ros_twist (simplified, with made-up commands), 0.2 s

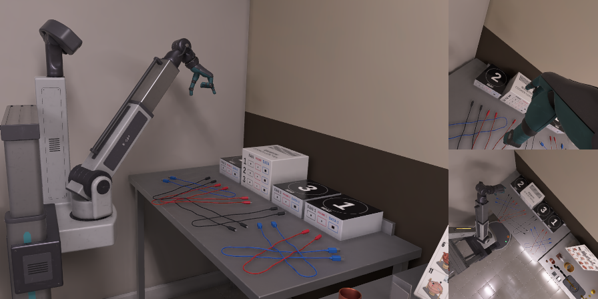R 584 203 462, 0 0 -100, 100 0 0, 65, tips 15 -10 122, 16 103 119, 6 36 87, -9 31 78, -18 32 71. Base. Camera -127 -1646 683, 40 89 -24, 92 -40 3

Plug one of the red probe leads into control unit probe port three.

twist: {linear: {x: 0.009, y: 0.002, z: -0.019}, angular: {x: 0.00, y: 0.00, z: -0.09}}
gripper: {position: 0.063}
thumb: {thumb_x: 0.001, thumb_y: 0.009, thumb_z: 0.000}
index: {index_x: -0.001, index_y: -0.006, index_z: -0.002}
middle: {middle_x: 0.000, middle_y: 0.000, middle_z: 0.000}
ring: {ring_x: 0.000, ring_y: 0.000, ring_z: 0.000}
little: {little_x: 0.000, little_y: 0.000, little_z: 0.000}
cmd_vel: {linear: {x: 0.000, y: 0.000}, angular: {z: 0.00}}
